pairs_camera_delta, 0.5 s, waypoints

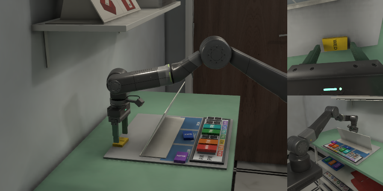R -89 154 1564, 3 95 30, -32 29 -90, 79. Base. Camera 645, -3 -96 -29

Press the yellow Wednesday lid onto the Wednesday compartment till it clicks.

position x=-1 y=+14 z=+4 rotation rx=+0.0 ry=-0.1 rz=+0.1 | base forward=+0 left=+0 turn_left=+0.0
